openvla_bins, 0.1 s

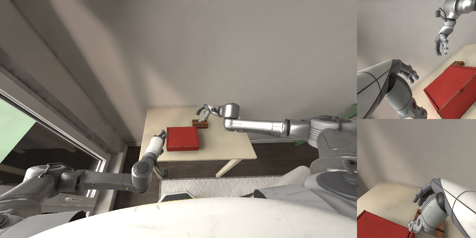R 138 -15 809, -57 56 60, -8 -77 64, 45, tips 14 20 134, 25 81 135, 7 81 135, -11 44 71. L -82 136 675, 11 14 98, -19 98 -11, 75, tips 11 -6 134, 26 -97 135, 6 -96 135, -11 -44 71. Base. Head -6 53. Camera 799, 0 -60 -80

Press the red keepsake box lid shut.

140 126 120 128 128 128 111 128 128 128 128 128 128 128 128 128 128 128 128 124 126 124 128 128 128 183 128 128 128 128 128 128 128 128 128 128 128 128 128 128 128 128 128
